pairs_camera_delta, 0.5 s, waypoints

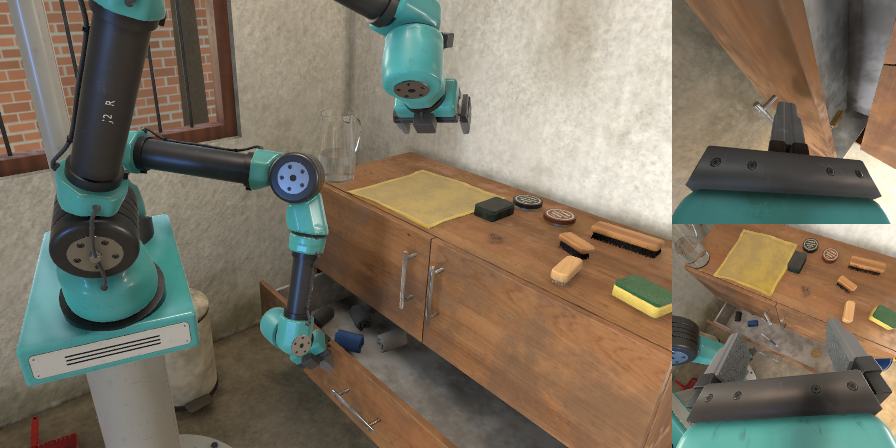R 174 -180 884, 35 23 91, 92 7 -37, 94. L -19 362 1328, 61 59 53, 79 -50 -36, 0. Camera 1052, 0 -90 -43

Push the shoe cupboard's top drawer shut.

R: position x=+0 y=+0 z=+0 | L: position x=+4 y=+25 z=+14 rotation rx=+2.1 ry=+1.4 rz=-1.0 grip=+1
